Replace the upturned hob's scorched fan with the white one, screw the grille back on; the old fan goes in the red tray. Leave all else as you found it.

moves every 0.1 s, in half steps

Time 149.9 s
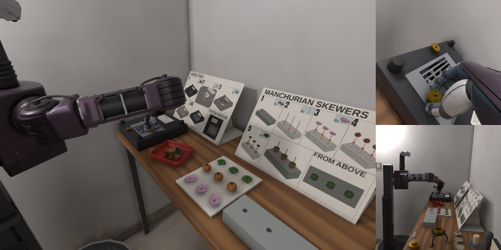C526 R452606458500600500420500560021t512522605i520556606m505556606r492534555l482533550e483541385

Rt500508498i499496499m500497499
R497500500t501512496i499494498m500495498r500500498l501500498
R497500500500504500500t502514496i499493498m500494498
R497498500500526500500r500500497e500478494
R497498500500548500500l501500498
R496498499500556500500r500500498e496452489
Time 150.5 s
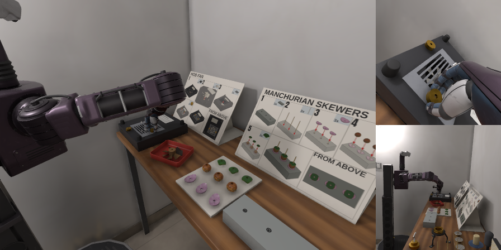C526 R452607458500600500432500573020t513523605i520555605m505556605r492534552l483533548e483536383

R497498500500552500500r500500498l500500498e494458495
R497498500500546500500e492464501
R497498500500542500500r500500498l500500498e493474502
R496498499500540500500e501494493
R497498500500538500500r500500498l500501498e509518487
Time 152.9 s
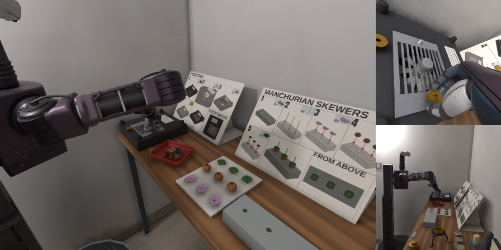C526 R452606458500600500513500599020t512523604i520555605m506556605r491536547l482535543e484537382

hold
hold
Rt503507499i499497499m500497499
R497496500500502500500t499500500i500499500m500499500
Rt500498500i500502500m500502500
R497498500t500496500i500504500m500504500
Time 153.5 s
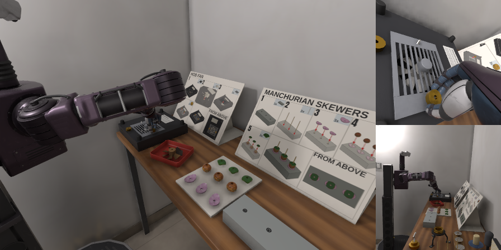C526 R452606458500600500514500599024t512520605i520557605m506557605r491536547l482535543e484537382

Rt501494500i500508500m500508500r500500501l500500501
Rt501494500m500506500r500499504l500498504
Rt501496500r500499503l500499503
Rt500499500r500499505l501498504
Rr500500503l501499503
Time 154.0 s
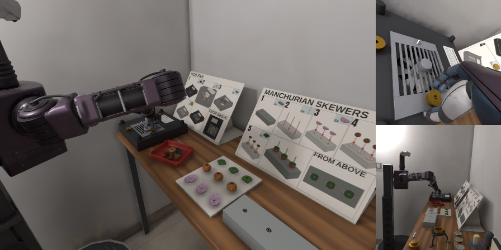C526 R452606458500600500514500599036t513515605i520564606m506564605r491535552l482533547e483537382

hold
Rr500500502
Rl500500501
Rl500500501
hold
Rr500499501
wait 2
R498500499
R498502499498500499500
hold
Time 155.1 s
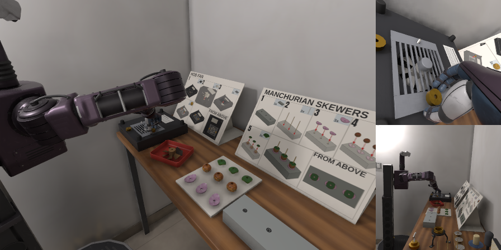C526 R452606458500600500514500599036t513515605i520564606m506564605r492534555l482533550e483537382

hold
R497498500
hold
R496494499500498500500
R489472501500492500500
R480450504500482500500
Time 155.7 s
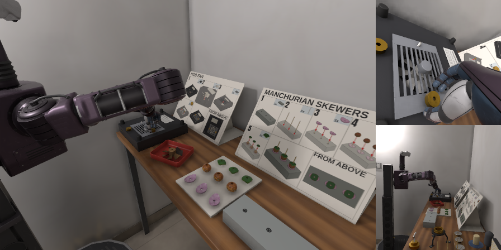C526 R451603458500600500510500599036t513515605i520564606m506564605r492534555l482533550e483535382

R464456509500472500500
R450480510500466500500e487478521
R443496512500462500500e487484528
R441500513500460500500e485484530
R441500513500462500500
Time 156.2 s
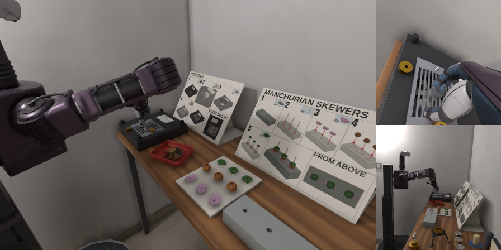C526 R438599461501600500478500598036t513515605i520564606m506564605r492534555l482533550e480529387

R441500513500462500500
R441500513500462500500
R441500513500462500500
R441500513499460502500
R446500511499464502500
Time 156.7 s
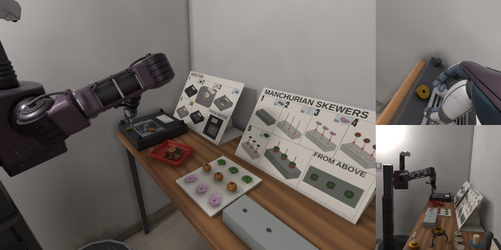C526 R424599464500600499446501584036t513515605i520564606m506564605r492534555l482533550e475527397

R462498507502476501500
hold
hold
hold
hold
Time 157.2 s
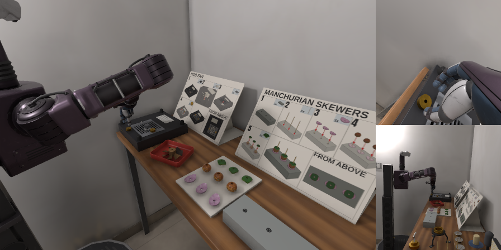C526 R421599465500600500440500580036t513515605i520564606m506564605r492534555l482533550e473528400

R497518500
R497534500
R497538500
R497530500
R497520500e496506507
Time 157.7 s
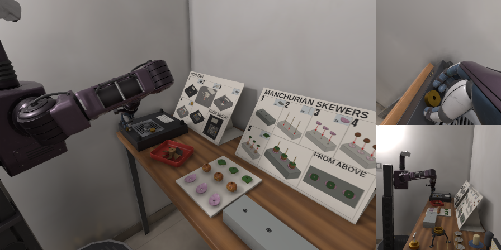C526 R420606465500600500440500580036t513515605i520564606m506564605r492534555l482533550e473532402

R499512502
hold
hold
Rt500507500i500493500m500494500
Rt500503500i500496500m500497500
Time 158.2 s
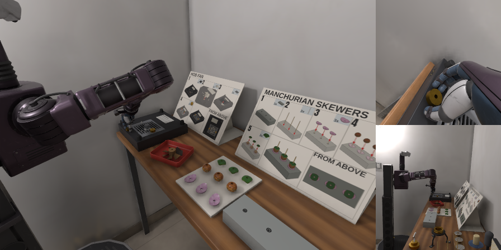C526 R421607465500600500440500580030t513518605i520561606m506561605r492534555l482533550e473532402

Rt501508498i499496499m500496499r500500499l500500499
Rt500505500i500494500m500495500r500501500l501500500
Ri500495500r500500501
Rt500497500i500498500m500496500r500500501l500500501
R498500499t500503499i499498499m500499499
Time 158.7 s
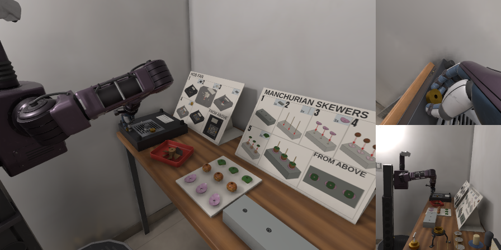C526 R421607465500600500440500580023t513520605i520556605m506556605r492534556l482533550e473532402

Rt501511497i499495498m500497498r500500498l500500499
Rt502519495i499493498m499495498l501500498
Ri499492498m499493498r500500497
Ri499491498l501500498
Rt501516495m500492497r500500498l501500498
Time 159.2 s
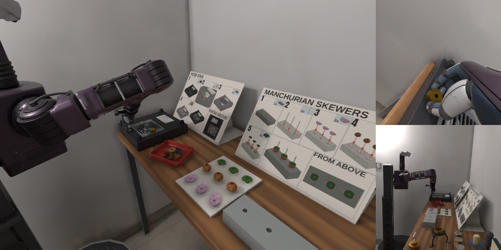C526 R421607465500600500440500580019t513524604i520556605m505556605r492534553l483533548e473532402

Rr500500498
Rr500500498l500500498
hold
Rr500500498l500500498
R497488500498496499500
R497466500498490499500r500500498l500501498
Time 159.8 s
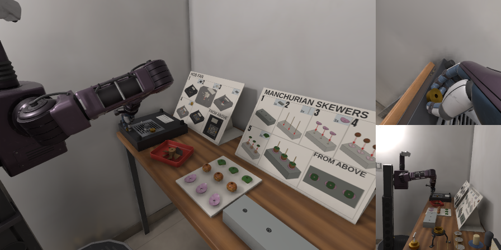C526 R421607465500600500440500580019t513524604i520556605m505556605r492533550l482533545e473532402

R500456506500480500500
R505462515500472500500
R513478524500466500500r500501499l500501499
R517490530500464500500
R517498533500462500500
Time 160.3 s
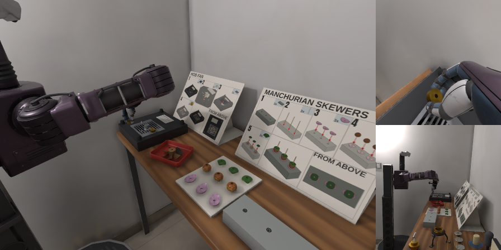C526 R424599470500600499422501563019t513524604i520556605m505556605r492534548l482534543e474537402

R515500531500462500500
R515500531501462498500r499501499
R517498533501462498500e474524533
R518498531500464500500e468518541
R518500531500464500500
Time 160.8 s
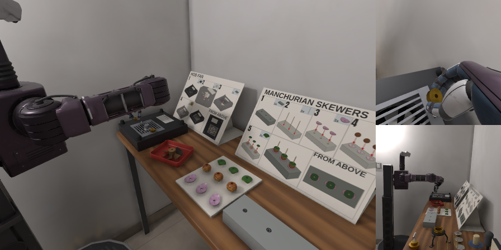C526 R429599478500600499406500533019t513524604i520556605m505556605r491535547l482535543e469546410

R517500533501464498500
R515500531501464498500
R512498523501470498500
R504500511
hold
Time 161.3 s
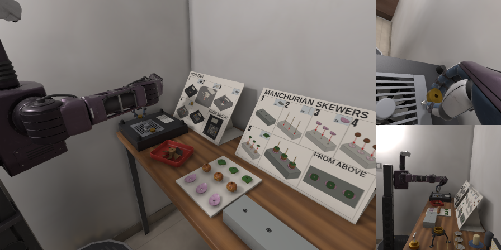C526 R432599485500600500400500507019t513524604i520556605m505556605r491535547l482535543e458550420

R498498499
hold
hold
hold
R498510499
R500520500
